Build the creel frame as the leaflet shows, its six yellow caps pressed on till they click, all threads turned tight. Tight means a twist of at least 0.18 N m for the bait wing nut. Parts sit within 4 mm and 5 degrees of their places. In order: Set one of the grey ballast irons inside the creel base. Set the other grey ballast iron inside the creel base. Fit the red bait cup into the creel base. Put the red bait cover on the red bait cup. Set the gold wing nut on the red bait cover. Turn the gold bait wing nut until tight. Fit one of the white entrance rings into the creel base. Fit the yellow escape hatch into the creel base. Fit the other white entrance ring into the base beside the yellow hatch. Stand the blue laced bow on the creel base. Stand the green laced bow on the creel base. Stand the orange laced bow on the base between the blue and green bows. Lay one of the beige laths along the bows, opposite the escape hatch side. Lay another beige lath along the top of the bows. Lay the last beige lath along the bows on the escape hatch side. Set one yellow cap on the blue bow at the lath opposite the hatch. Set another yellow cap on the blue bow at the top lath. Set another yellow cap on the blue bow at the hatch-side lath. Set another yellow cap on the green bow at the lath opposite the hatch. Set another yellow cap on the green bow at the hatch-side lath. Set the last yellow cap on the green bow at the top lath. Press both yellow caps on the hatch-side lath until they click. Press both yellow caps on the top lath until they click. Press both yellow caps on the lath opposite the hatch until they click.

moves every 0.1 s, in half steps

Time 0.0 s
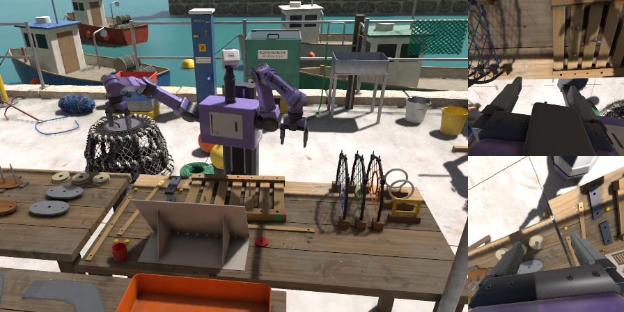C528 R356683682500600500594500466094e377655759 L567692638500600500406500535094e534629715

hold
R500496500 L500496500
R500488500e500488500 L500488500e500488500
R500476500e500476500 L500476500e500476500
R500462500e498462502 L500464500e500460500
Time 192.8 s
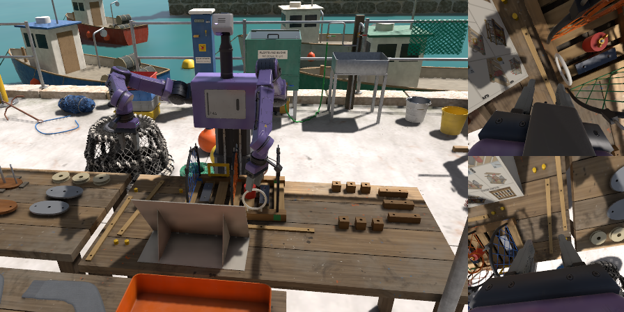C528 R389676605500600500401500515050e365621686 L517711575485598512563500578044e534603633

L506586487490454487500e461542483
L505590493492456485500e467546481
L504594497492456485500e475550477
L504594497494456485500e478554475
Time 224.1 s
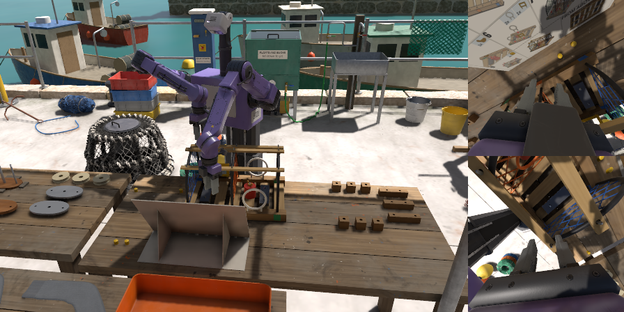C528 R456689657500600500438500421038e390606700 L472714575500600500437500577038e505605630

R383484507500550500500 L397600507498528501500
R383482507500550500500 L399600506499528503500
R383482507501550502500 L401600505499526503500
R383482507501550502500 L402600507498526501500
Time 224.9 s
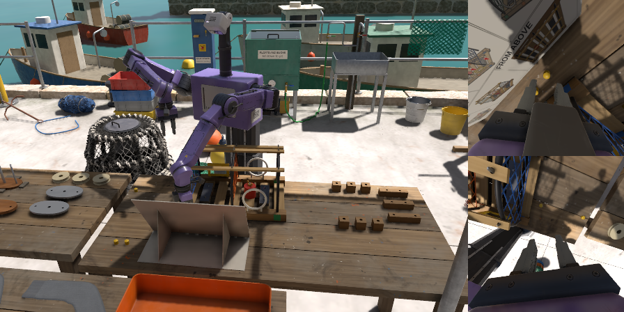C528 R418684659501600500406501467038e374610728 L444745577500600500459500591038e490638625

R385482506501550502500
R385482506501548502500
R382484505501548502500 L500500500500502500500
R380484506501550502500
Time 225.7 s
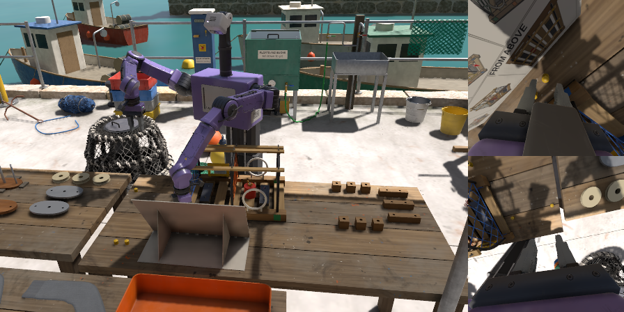C528 R380678661501600500402501522038e369616744 L443747577500600500460500592038e490640625

R383484507502550503500
R387484506501548502500
R408486506501538502500
R441490502501524502500
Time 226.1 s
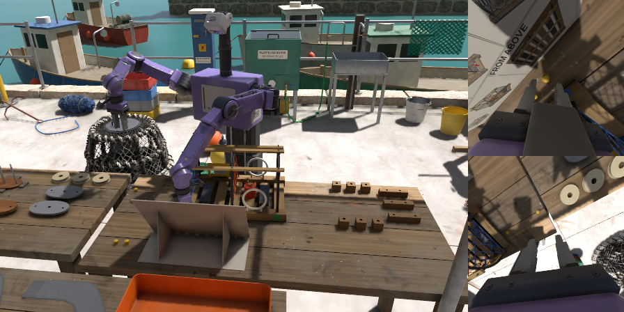C528 R362676662501600500412501547038e369617745 L443747577500600500460500592038e490640625

hold
hold
hold
hold
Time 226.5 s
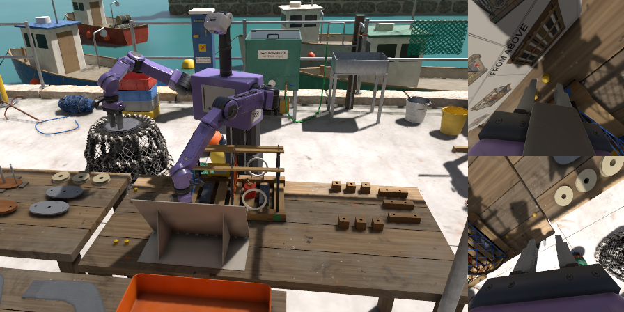C528 R359675662500600501414500551038e369616745 L443747577500600500460500592038e490640625

L500524500
L500546500
L501564502
L502562499
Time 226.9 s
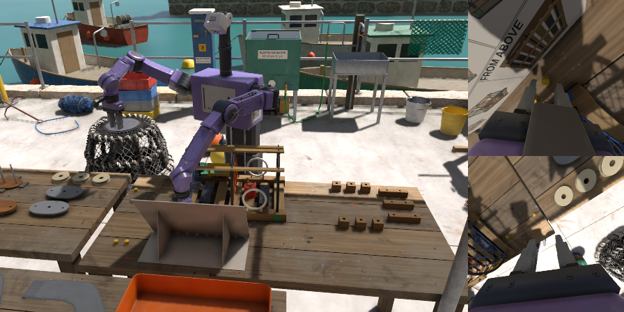C528 R359675662500600501414500551038e369616745 L443752577500600500460500592038e490646625

L500544500
L500522500
R501500502
hold
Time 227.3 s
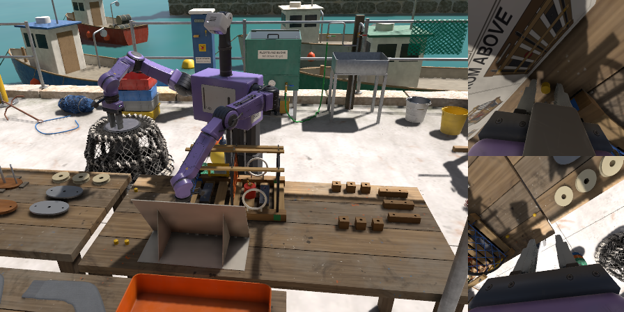C528 R359675662500600501414500551038e369616745 L443758577500600500460500592038e490651625

hold
hold
L500500500500500500462
hold
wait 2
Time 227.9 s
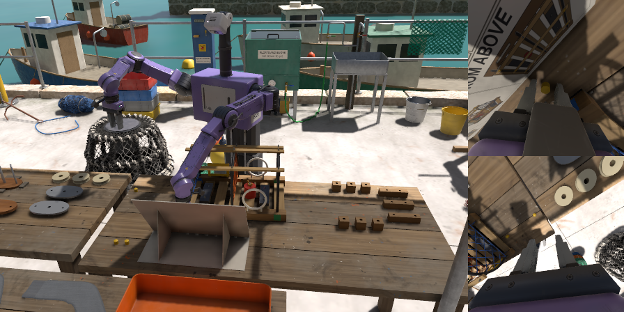C528 R359675662500600501414500551038e369616745 L443758577500600500460500592038e490651625

hold
hold
L500482500
L500450500
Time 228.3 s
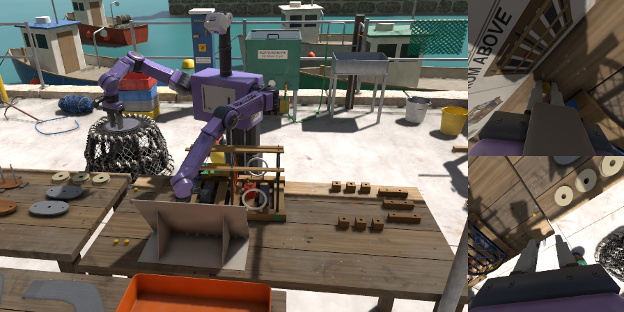C528 R359675662500600501414500551038e369616745 L443757577500600500460500592017e490651625

L500412504
L502386511
L502372520
L503366524502498499500e517382520
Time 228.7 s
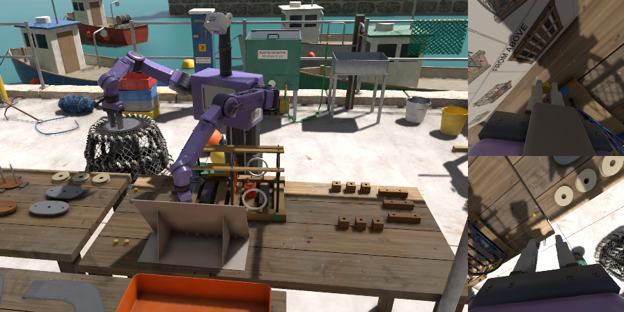C528 R359675662500600501414500551038e369616745 L443741578499600499460500591017e490635626

L504366530
L504366535
L506370545e529394537
L505374555e537398539
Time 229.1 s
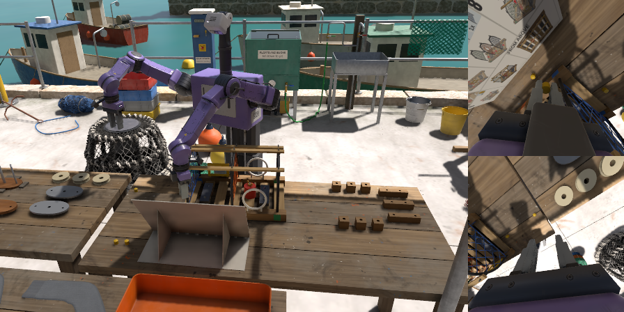C528 R359675662500600501414500551038e369616745 L444720584500600500459500591017e493616631

L506380569
L505386579
L507392582
L506398585
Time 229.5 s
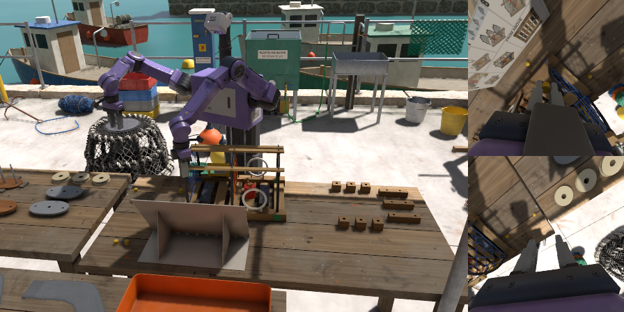C528 R359675662500600501414500551038e369616745 L445701595499600499459500591017e499600640

L507424575
L504464558e525466527
L504496537e517488501
hold
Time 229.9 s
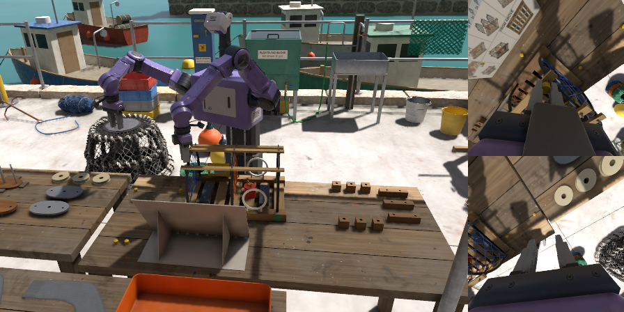C528 R359675662500600501414500551038e369616745 L445692606500600500459500591017e504593647

hold
hold
hold
hold
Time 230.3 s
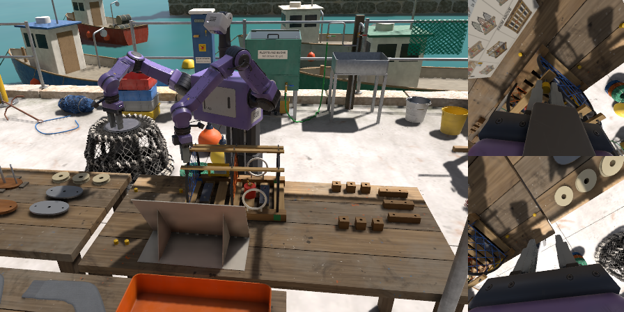C528 R359675662500600501414500551038e369616745 L445693607500600500459500591017e504593646

hold
L502506499
L502514499
L502526499
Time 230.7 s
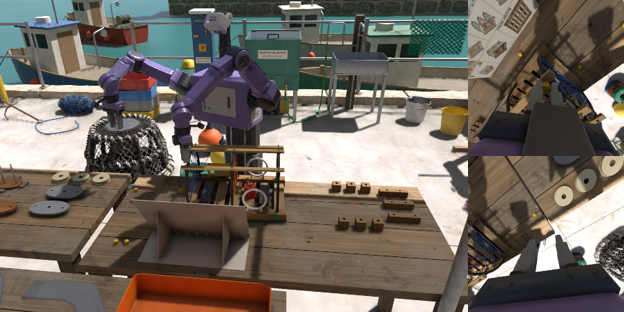C528 R359675662500600501414500551038e369616745 L445693607500600500459500591017e504593646

L502534499
L500532500
L500524500
hold
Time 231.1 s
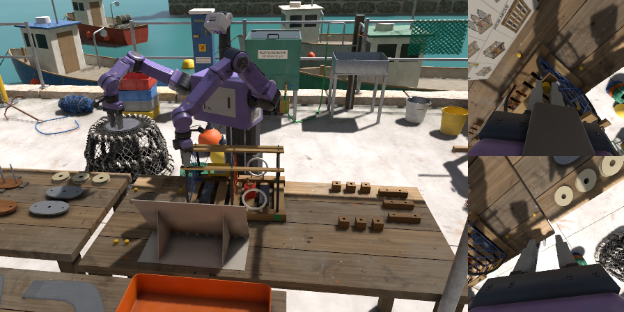C528 R359675662500600501414500551038e369616745 L445698606500600500459500591017e502595645

hold
hold
L500508500500500500500
hold
hold
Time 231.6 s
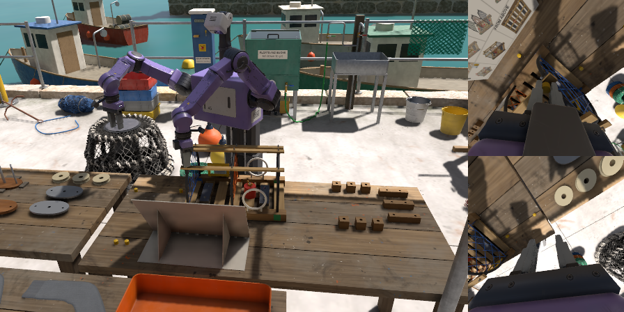C528 R359675662500600501414500551038e369616745 L445698606500600500459500591017e502595645

hold
L503506501502500499517
hold
L500504500
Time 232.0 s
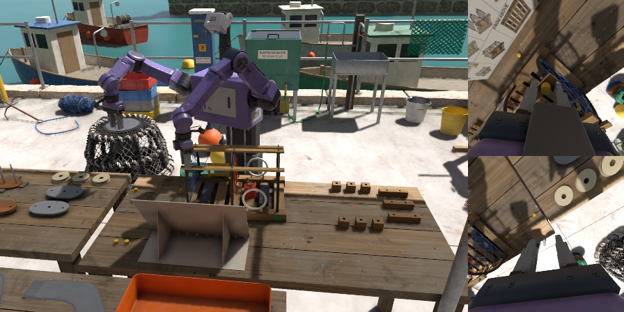C528 R359675662500600501414500551038e369616745 L446699607500600500459500591034e502595644

hold
R505520497 L502482499
R512558493498502501500 L510452497498496501500
R520598486498504501500 L528426484498490501500
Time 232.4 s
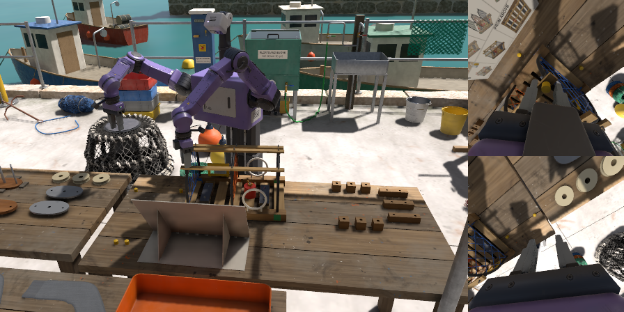C528 R359678661500600501414499551038e369617744 L446696606500600500459500591034e503594645

R524622481500506500500 L557416471500482500500
R525632480500506500500 L584424457502474499500
R527636479500506500500 L601436447502470499500
R527638479498506501500 L611452441500468500500
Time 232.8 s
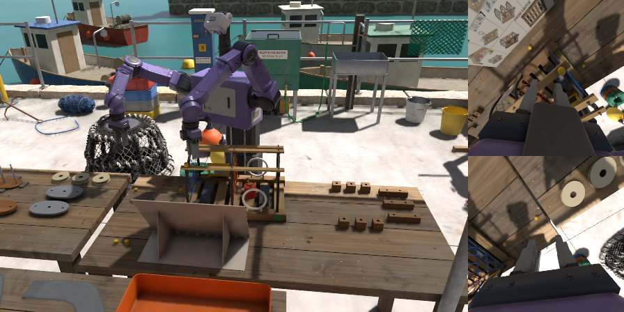C528 R363699658500600501416499554038e366623739 L457684601500600500448500585034e513587647

R527638479 L617468438500468500500
R525636480497506499500 L619480439499468498500
R525636480 L621486438501468497500
R524636479497506499500 L621486438501468497500
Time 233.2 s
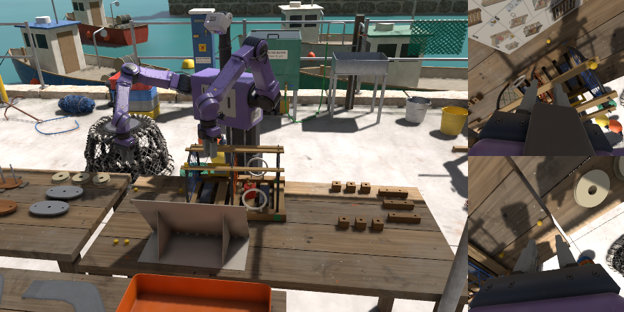C528 R367721655500600500417500556038e364630731 L476679591500600500433500574034e524584647

R523634480498506501500 L621486438500468500500
R520622483 L621488437500468500500
R514600489 L619488439500470500500
R509572495 L611488444499472498500
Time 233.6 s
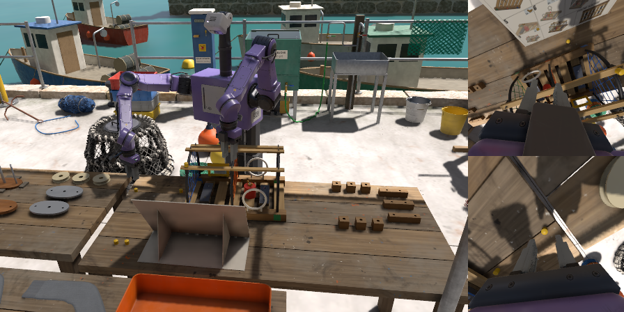C528 R371742652500600500419500559038e365638721 L496677580499600500421499561034e532583645

L596490450499476498500
R500516500 L570492465499482498500
L539496479
L517498493
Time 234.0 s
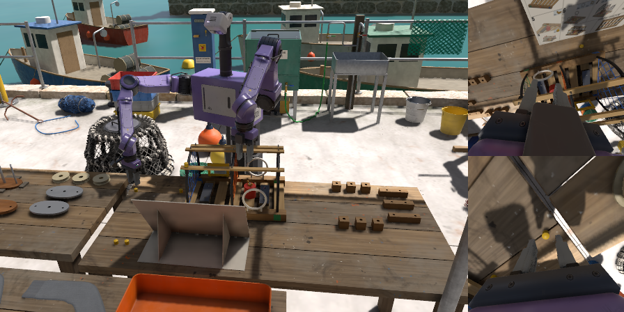C528 R371747652500600500419500559038e365641719 L508676574500600500415500552034e537583643

hold
hold
R500500500
R500504500
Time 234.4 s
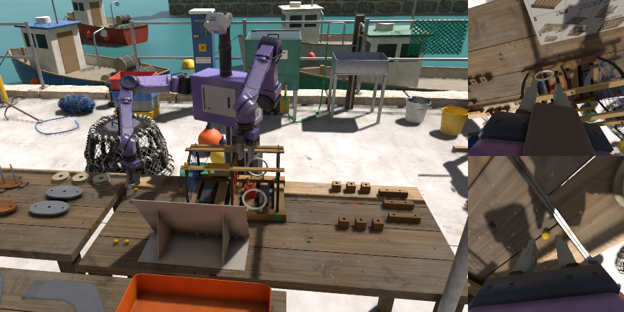C528 R371747652500600500419500559038e365641719 L510676573500600500414500551034e537583643

R502524499
R502546499
R502560499
R500560500
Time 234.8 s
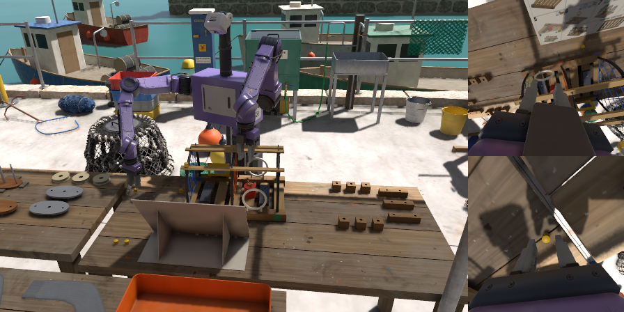C528 R372752652500600500419500559038e365644717 L510675573500600500414500551034e537583643

R500542500
hold
R500506500
L500500500500498500500
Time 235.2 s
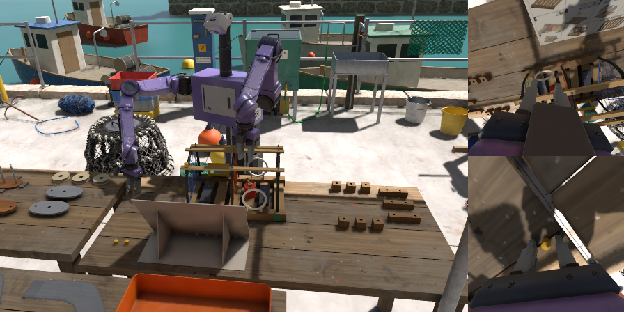C528 R372758652500600500419500559038e366647715 L509676573500600500414500551034e537583643

L500500500
hold
hold
R500500500500500500462
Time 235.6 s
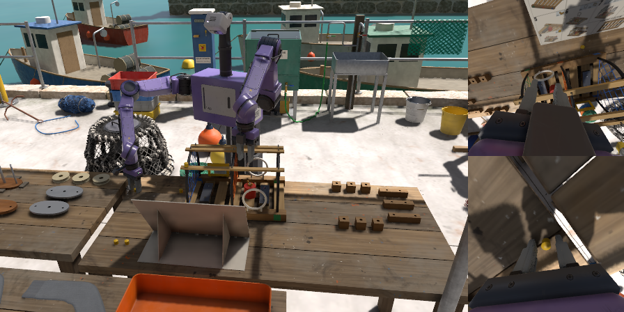C528 R372758652500600500419500559038e366647715 L509676573500600500414500550034e537583643

hold
hold
hold
R502482499
R504448500500502500500
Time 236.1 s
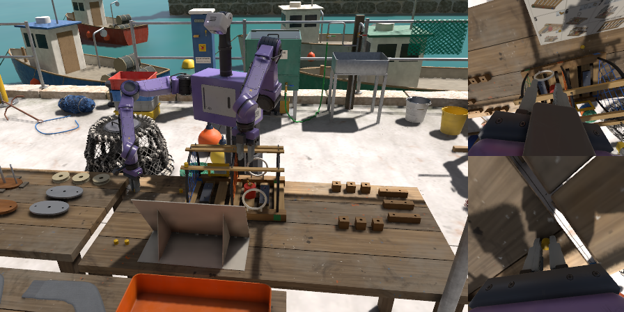C528 R372758652500600500419500559017e366647715 L509676573500600500414500551034e537583643

R520418495500508500500
R549404489500520500500
R578404482502530499500
R593406477502536499500
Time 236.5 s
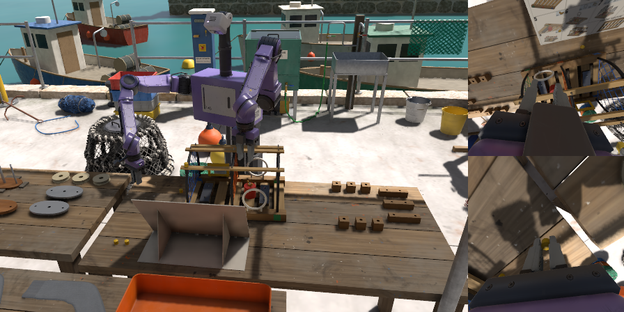C528 R378744650499600499424500565017e366639718 L509675573500600500414500551034e537583643

R599408474502538499500
R601408475500540500500
R602410477500540500500
R601408478500540500500
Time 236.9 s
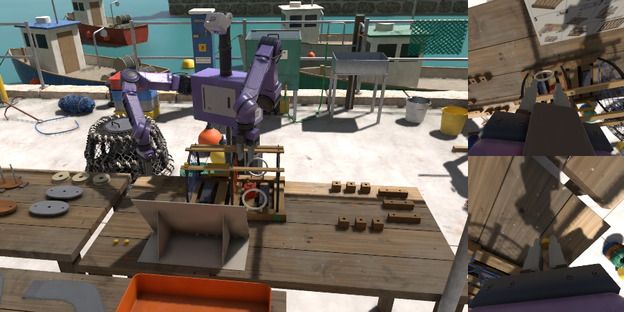C528 R394728646499600500441500581017e368632714 L509676573500600500414500551034e537583643

R601408478500540500500
R600408476500540500500
R601410475501538497500
R601410475501538497500
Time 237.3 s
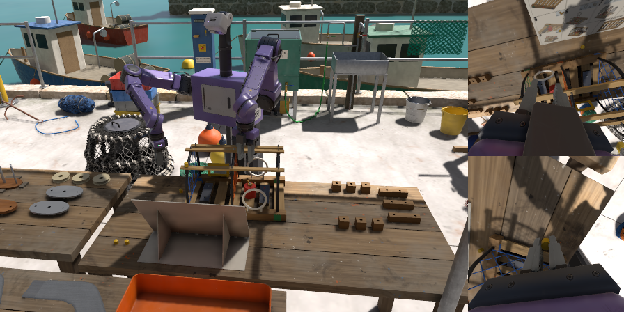C528 R411713642499600499461500592017e372624709 L509676573500600500414500551034e537583643

R601410478501538497500
R601410478500540500500e547452458
R600410476500540500500
R601408475500540500500
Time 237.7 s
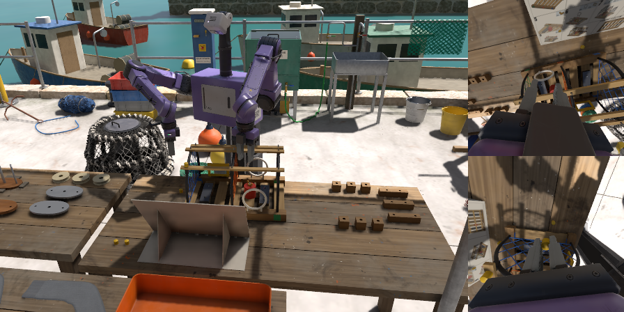C528 R427698639499600500482500598017e380617702 L509675573500600500414500551034e537583643

R600408476500538500500
R600410476500538500500
R586432480499534498500
R565470485499526498500
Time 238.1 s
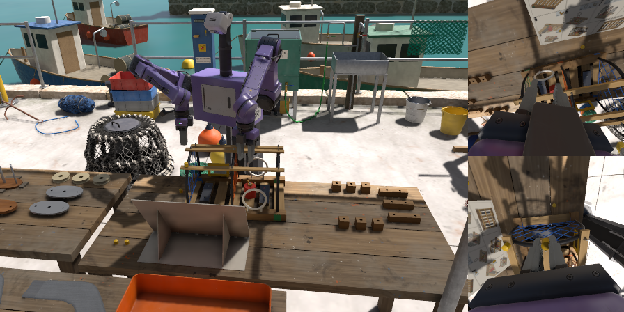C528 R443684634499600500504500600017e389610696 L510676573500600500414500551034e537583643

R540500493
R519512496
R505508497500502500500
hold
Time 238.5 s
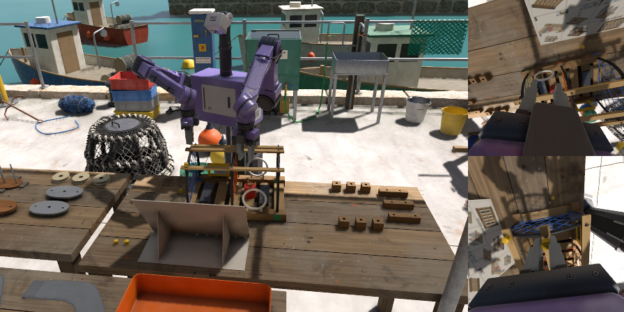C528 R448684633499600500510500599017e392611693 L509676573500600500414500551034e537583643

hold
hold
R501502502
R502504503502500499500
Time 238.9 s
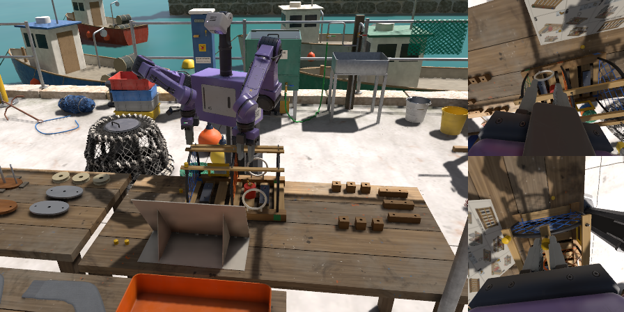C528 R448684633499600500510500599017e392611693 L510676573500600500414500551034e537583643

R502510503
R502516503
R501524502
R500528500
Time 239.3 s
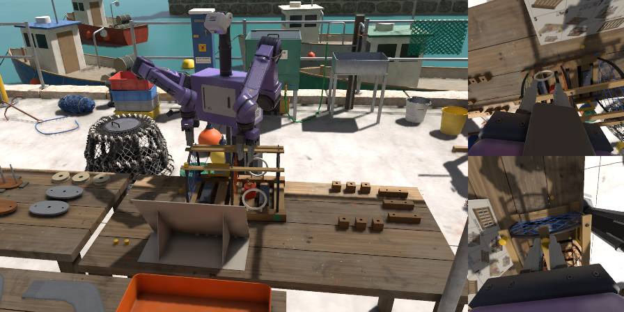C528 R449686634500600501510499599017e392612692 L509676573500600500414500551034e537583643

R500526500
R498520501
R499512503
hold
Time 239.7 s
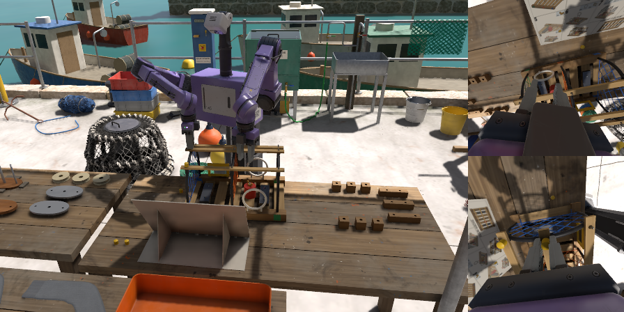C528 R449689633500600500510500599017e392613691 L510676573500600500414500551034e537583643

hold
hold
R501506502500500500523
hold
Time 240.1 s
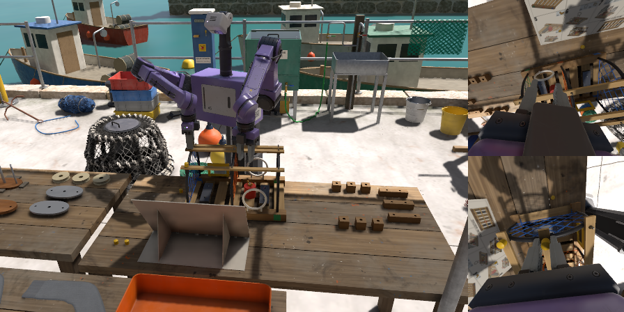C528 R449690634500600500510500599035e392613691 L510676573500600500414500551034e537583643

hold
hold
R498494501
R492466507500498500500
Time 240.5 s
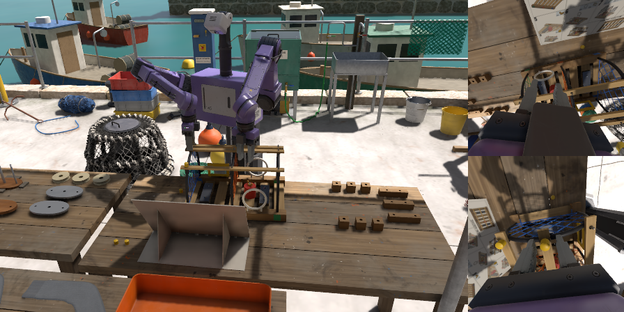C528 R449690634500600500510500599040e392613691 L510676573500600500414500551034e537583643

R480438514500496500500
R453428535500490500500
R425442558500482500500
R407480571500476500500
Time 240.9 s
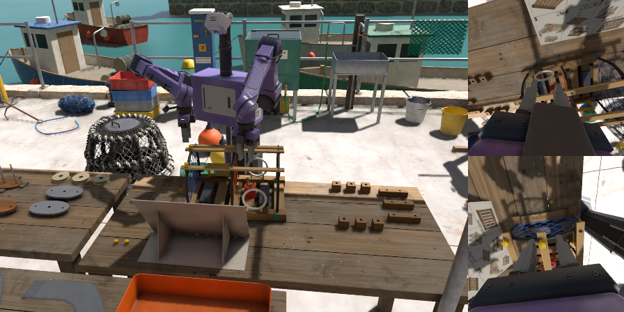C528 R443681638500600500506500600040e387609699 L510676573500600500414500551034e537583643

R406520572502472499500
R429570553502472499500
R460608531503474501500
R486634511501474502500
